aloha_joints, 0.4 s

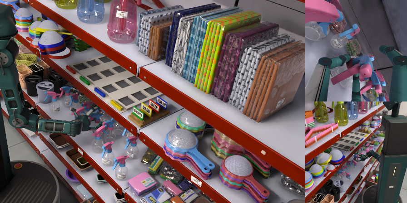R joints -21 -1 85 61 -83 -17, 385 323 122, 40 88 -24, 84 -25 48, 68, tips 0 -26 152, 63 37 152, -24 14 154. Torso joints 527. Base. Camera 940 -1126 1315, -14 82 -56, 96 25 12
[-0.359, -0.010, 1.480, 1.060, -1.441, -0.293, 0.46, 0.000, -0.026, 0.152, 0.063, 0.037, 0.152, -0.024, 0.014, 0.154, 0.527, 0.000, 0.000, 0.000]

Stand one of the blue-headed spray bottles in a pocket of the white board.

[-0.089, -0.226, 1.886, 1.076, -1.635, -0.186, 0.36, 0.000, -0.021, 0.151, 0.064, 0.036, 0.152, -0.020, 0.012, 0.153, 0.527, 0.000, 0.000, 0.000]
